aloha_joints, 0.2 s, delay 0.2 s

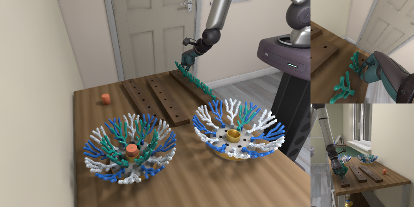R joints 46 44 7 124 45 -33 2, 369 -311 55, 22 1 -97, 4 -100 0, 0, tips 15 35 124, 16 56 126, 7 43 68, -10 40 60, -21 39 55. Torso joints 729. Base. Camera 810 531 508, -25 -78 -57, -94 34 -6
[0.804, 0.773, 0.125, 2.170, 0.785, -0.572, 0.035, 0.00, 0.015, 0.035, 0.124, 0.016, 0.056, 0.126, 0.007, 0.043, 0.068, -0.010, 0.040, 0.060, -0.021, 0.039, 0.055, 0.729, 0.000, 0.000, 0.000]

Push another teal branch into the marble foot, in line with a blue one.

[0.775, 0.554, 0.121, 2.278, 0.791, -0.450, -0.058, 0.00, 0.016, 0.050, 0.119, 0.018, 0.040, 0.120, 0.007, 0.043, 0.065, -0.010, 0.041, 0.058, -0.021, 0.040, 0.052, 0.729, 0.000, 0.000, 0.000]
